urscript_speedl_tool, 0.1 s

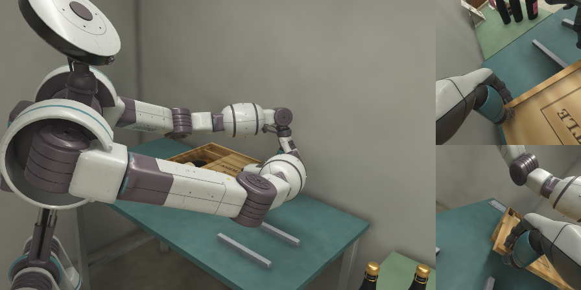R 145 797 1448, -22 95 20, -70 -30 64, 13, tips 20 42 153, 30 74 155, 6 75 154. L 311 798 1632, -22 95 20, -71 -30 64, 14, tips 23 -42 153, 30 -75 155, 5 -76 154. Base. Camera 930, 2 38 92, 100 -4 0

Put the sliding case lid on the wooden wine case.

speedl(in_tool([0.001, 0.147, 0.047, 0.00, 0.00, 0.00]), a=5) # right
rq_move(254) # right
set_thumb([0.000, 0.000, 0.000]) # right
set_index([0.004, 0.012, 0.001]) # right
set_middle([0.000, 0.000, 0.000]) # right
speedl(in_tool([0.000, 0.147, 0.045, 0.00, 0.00, 0.00]), a=5) # left
rq_move(254) # left
set_thumb([0.000, 0.000, 0.000]) # left
set_index([0.000, 0.000, 0.000]) # left
set_middle([0.000, 0.000, 0.000]) # left
set_base([0.000, 0.000, 0.00])
